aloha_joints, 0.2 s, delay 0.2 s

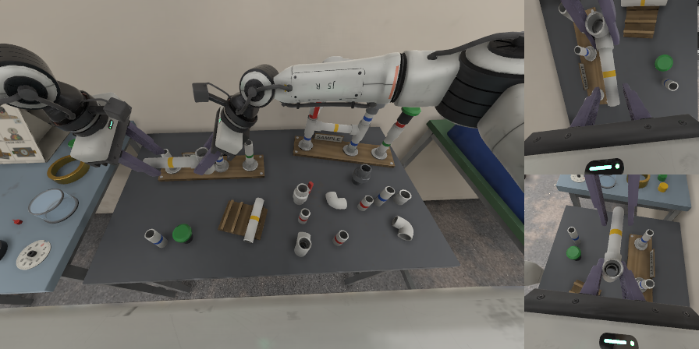R joints 92 12 -103 84 -70 44 -27, 466 142 176, -1 60 -80, 100 0 -1, 33. L joints 112 64 -116 116 -89 64 -40, 464 251 193, 24 -17 -95, -97 0 -25, 49. Torso joints 362. Base. Head -2 54. Camera 143 -3 571, 58 -2 -81, -4 -100 0
[1.959, 1.109, -2.024, 2.032, -1.546, 1.112, -0.696, 0.38, 1.610, 0.208, -1.795, 1.469, -1.217, 0.764, -0.469, 0.25, 0.362, 0.000, 0.000, 0.000, -0.039, 0.950]

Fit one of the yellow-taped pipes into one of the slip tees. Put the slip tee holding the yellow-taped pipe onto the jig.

[1.992, 1.131, -2.002, 2.048, -1.517, 1.157, -0.704, 0.38, 1.611, 0.209, -1.794, 1.471, -1.217, 0.763, -0.468, 0.18, 0.363, 0.000, 0.000, 0.000, -0.039, 0.949]
